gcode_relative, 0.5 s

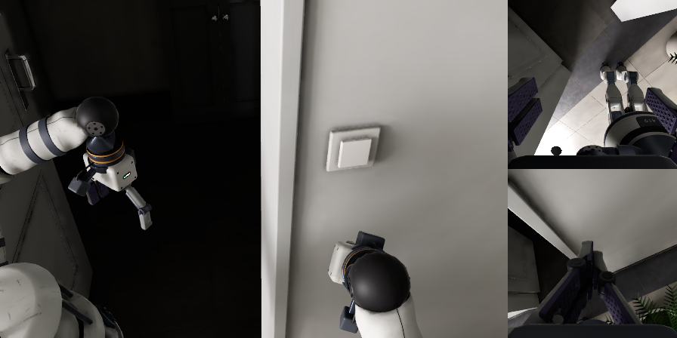R 429 -224 1216, 61 38 -70, 38 -91 -16, 0. L 340 221 1127, 0 0 -100, 0 -100 0, 120. Camera -78 -406 1874, 60 44 -67, 58 -81 -1

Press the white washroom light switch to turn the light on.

T1 G91 G1 X36.2 Y-0.8 Z41.5 A6.6 B-18.1 C6.3 S0.1
